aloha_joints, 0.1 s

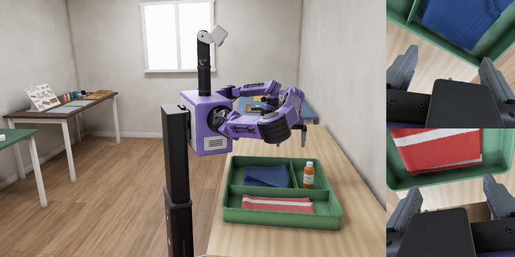R joints 144 78 54 134 -33 -115 28, 354 -272 343, 1 1 -100, 90 -43 0, 94. L joints 88 36 103 106 -44 -126 21, 460 94 312, 1 0 -100, -100 7 -1, 94. Torso joints 842. Base. Camera -366 -1423 831, 23 93 -30, 97 -25 -4
[1.532, 0.629, 1.790, 1.856, -0.771, -2.203, 0.363, 1.00, 2.505, 1.359, 0.935, 2.346, -0.581, -2.015, 0.484, 1.00, 0.842, 0.000, 0.000, 0.000]

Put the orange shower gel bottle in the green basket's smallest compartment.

[1.531, 0.629, 1.790, 1.854, -0.772, -2.204, 0.361, 1.00, 2.521, 1.387, 0.923, 2.358, -0.564, -2.053, 0.498, 1.00, 0.842, 0.000, 0.000, 0.000]
